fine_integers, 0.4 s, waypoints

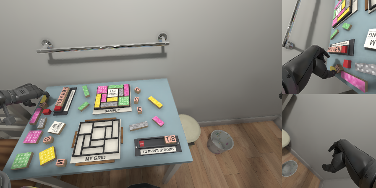R 611 -487 117, 36 -15 -92, 83 51 24, 34, tips 15 13 125, 15 80 125, 6 43 74, -10 40 66, -22 39 60. L 370 622 78, 31 34 -89, -86 49 -11, 34, tips 15 -13 124, 15 -80 125, 7 -44 74, -10 -40 66, -21 -39 59. Base. Camera 101 23 589, 63 19 -75, 27 -96 -2
61087,-48714,11683,13853,23699,772,3389,1520,1297,12456,1522,8028,12538,622,4343,7448,-1005,4003,6598,-2153,3909,5958,36979,62238,7811,-13798,23002,1876,3369,1498,-1311,12439,1505,-7985,12544,660,-4374,7389,-972,-4004,6616,-2146,-3902,5910,0,0,0

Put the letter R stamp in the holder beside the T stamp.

61078,-48688,11613,13865,23715,771,3406,1524,1295,12457,1489,8008,12542,619,4419,7462,-1013,4009,6611,-2112,3939,5985,37010,64515,5949,-15514,21379,2543,3319,1486,-1322,12439,1474,-7977,12542,661,-4375,7400,-979,-4020,6560,-2072,-3907,5842,4,-2,-1
